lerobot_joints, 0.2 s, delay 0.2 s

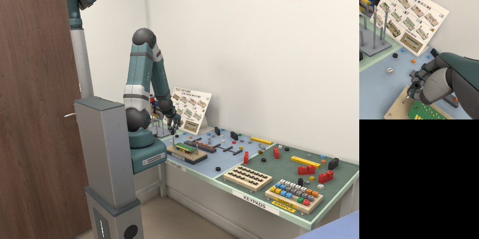R joints -28 17 143 -21 26, 428 224 998, -1 29 -96, 99 12 3, 12, tips 15 31 124, 24 58 125, 6 58 125. Torso joints 711. Base. Camera -505 -945 1518, 62 73 -30, 75 -66 -6
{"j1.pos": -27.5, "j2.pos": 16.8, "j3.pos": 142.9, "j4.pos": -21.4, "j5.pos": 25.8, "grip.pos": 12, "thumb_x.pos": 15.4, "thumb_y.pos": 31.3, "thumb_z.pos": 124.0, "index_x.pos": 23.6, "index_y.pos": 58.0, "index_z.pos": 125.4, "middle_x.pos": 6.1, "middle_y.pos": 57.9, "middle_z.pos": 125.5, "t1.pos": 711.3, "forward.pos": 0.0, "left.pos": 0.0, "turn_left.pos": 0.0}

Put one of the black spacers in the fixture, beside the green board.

{"j1.pos": -27.6, "j2.pos": 22.1, "j3.pos": 142.5, "j4.pos": -26.2, "j5.pos": 24.7, "grip.pos": 0, "thumb_x.pos": 15.8, "thumb_y.pos": 40.8, "thumb_z.pos": 121.2, "index_x.pos": 22.7, "index_y.pos": 52.6, "index_z.pos": 123.4, "middle_x.pos": 6.1, "middle_y.pos": 52.4, "middle_z.pos": 122.3, "t1.pos": 711.2, "forward.pos": 0.0, "left.pos": 0.0, "turn_left.pos": 0.0}
